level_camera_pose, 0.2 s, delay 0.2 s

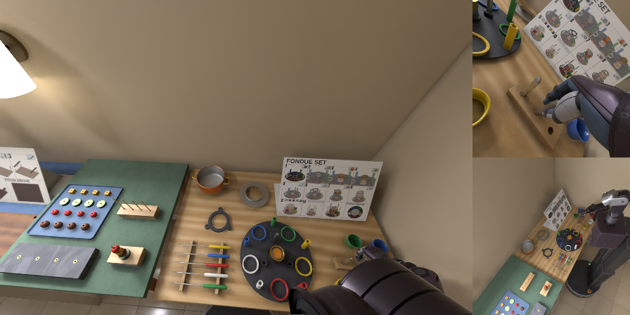R 478 754 161, 0 100 0, -21 0 98, 5, tips 13 30 105, 20 48 105, 5 47 106, -9 33 53, -18 33 47. Base. Head -17 47. Camera 824, 0 73 68, 100 0 0
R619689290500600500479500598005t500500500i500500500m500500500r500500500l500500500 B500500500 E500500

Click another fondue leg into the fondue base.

R616669290500600500479500598000t500507498i499498499m500496498r500501498l500501499
